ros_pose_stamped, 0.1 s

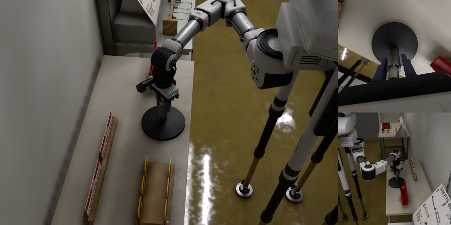R 576 -39 862, 0 1 -100, 69 -72 -1, 35. Base. Camera 508 808 1845, 4 -64 -77, -100 -6 1
pose: {position: {x: 0.5757, y: -0.0393, z: 0.8620}, orientation: {x: -0.927, y: -0.374, z: -0.002, w: 0.005}}
gripper: {position: 0.0352}
base: {forward: 0.0000, left: 0.0000, turn_left: 0.000}

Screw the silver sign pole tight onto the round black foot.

pose: {position: {x: 0.5757, y: -0.0393, z: 0.8610}, orientation: {x: -0.927, y: -0.374, z: -0.002, w: 0.005}}
gripper: {position: 0.0172}
